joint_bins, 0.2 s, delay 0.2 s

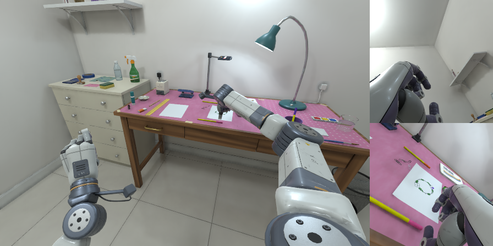R joints 69 74 -57 66 39 -67 56, 565 -750 55, 11 -21 -97, 46 -86 23, 15, tips 17 26 106, 17 68 108, 7 43 74, -10 40 66, -21 40 59. L joints 37 1 -53 98 -71 -39 83, 616 -124 151, 94 -33 -12, -12 4 -99, 15, tips 17 -26 107, 17 -68 108, 6 -43 74, -10 -41 66, -22 -39 59. Torso joints 453. Base. Head -43 29. Camera 116 -62 442, 64 -60 -48, -68 -73 0

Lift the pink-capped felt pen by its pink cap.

133 115 131 97 141 128 103 42 128 128 128 128 128 128 128 128 128 128 128 128 128 128 128 128 128 128 128 128 128 128 40 128 128 128 128 128 128 128 128 128 128 128 128 128 128 128 128 128 128 128 128 128
